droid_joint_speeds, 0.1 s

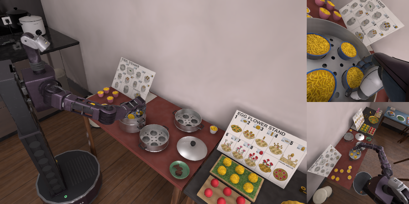R joints 74 53 -89 76 105 -45 -38, 568 -234 116, 0 -1 -100, 63 77 -1, 48, tips 13 9 105, 20 70 105, 5 70 105, -8 36 47, -18 35 42. Torso joints 647. Base. Camera 20 -1142 1044, 47 64 -61, 83 -56 4

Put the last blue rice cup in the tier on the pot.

[0.19, 0.07, 0.03, 0.15, -0.07, -0.17, 0.19, 0.35, -0.001, -0.024, 0.001, 0.003, 0.023, 0.001, 0.000, 0.023, 0.001, 0.000, 0.000, 0.000, 0.000, 0.000, 0.000, 0.000, 0.000, 0.000, 0.00]
